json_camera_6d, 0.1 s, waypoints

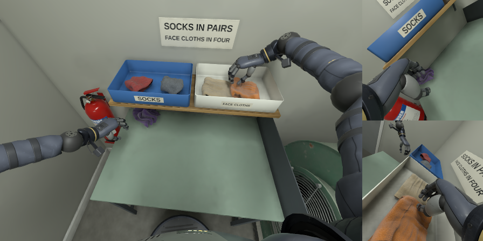R 252 -179 676, -19 59 79, -97 -22 -7, 15, tips 15 32 124, 21 62 125, 4 61 125, -13 62 121, -28 64 109. L -281 59 702, 17 35 92, -48 84 -23, 40, tips 15 -19 124, 21 -74 125, 4 -74 125, -12 -75 122, -27 -76 109. Base. Head -6 52. Camera 1619, 0 -62 -78
{"right": {"position": [0.252, -0.179, 0.676], "rotation": [-0.136, 0.777, -0.615, -0.973, -0.223, -0.065], "gripper": 0.015, "thumb": [0.015, 0.032, 0.124], "index": [0.021, 0.062, 0.125], "middle": [0.004, 0.061, 0.125], "ring": [-0.013, 0.062, 0.121], "little": [-0.028, 0.064, 0.109]}, "left": {"position": [-0.281, 0.059, 0.702], "rotation": [0.858, 0.404, -0.316, -0.483, 0.844, -0.233], "gripper": 0.040, "thumb": [0.015, -0.019, 0.124], "index": [0.021, -0.074, 0.125], "middle": [0.004, -0.074, 0.125], "ring": [-0.012, -0.075, 0.122], "little": [-0.027, -0.076, 0.109]}, "base": [0.000, 0.000, 0.000], "head": [-0.098, 0.900]}

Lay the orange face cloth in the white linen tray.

{"right": {"position": [0.272, -0.189, 0.669], "rotation": [-0.103, 0.781, -0.616, -0.974, -0.204, -0.096], "gripper": 0.002, "thumb": [0.015, 0.039, 0.122], "index": [0.021, 0.059, 0.124], "middle": [0.004, 0.059, 0.124], "ring": [-0.013, 0.059, 0.121], "little": [-0.028, 0.062, 0.109]}, "left": {"position": [-0.281, 0.059, 0.702], "rotation": [0.858, 0.404, -0.316, -0.483, 0.844, -0.233], "gripper": 0.040, "thumb": [0.015, -0.019, 0.124], "index": [0.021, -0.074, 0.125], "middle": [0.004, -0.075, 0.125], "ring": [-0.012, -0.074, 0.122], "little": [-0.027, -0.077, 0.109]}, "base": [0.000, 0.000, 0.000], "head": [-0.101, 0.899]}
